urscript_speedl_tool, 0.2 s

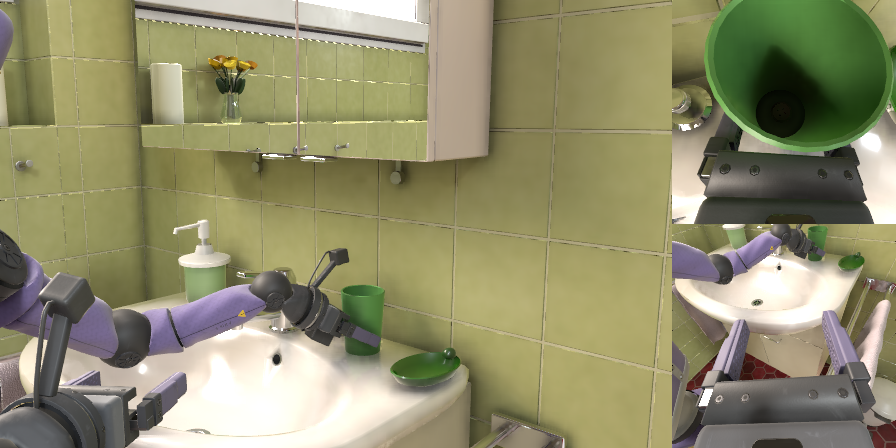R -172 221 501, 18 7 98, 98 -5 -18, 68. L 42 352 1003, 80 49 35, 41 -1 -91, 61. Camera 380, 0 17 99, 100 0 0

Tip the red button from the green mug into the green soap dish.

speedl(in_tool([0.000, 0.000, 0.000, 0.00, 0.00, 0.00]), a=5) # right
rq_move(0) # right
speedl(in_tool([0.008, 0.002, -0.005, 0.00, 0.00, 0.00]), a=5) # left
rq_move(50) # left
